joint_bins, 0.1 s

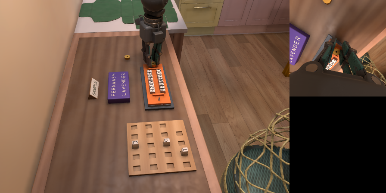R joints 114 34 58 107 -75 -68 -60, 717 -102 60, 1 0 -100, -83 -56 -1, 21. Torso joints 527. Camera 630 606 555, 11 -71 -70, -99 -16 1

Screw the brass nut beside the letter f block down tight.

131 127 125 130 129 130 167 25 128
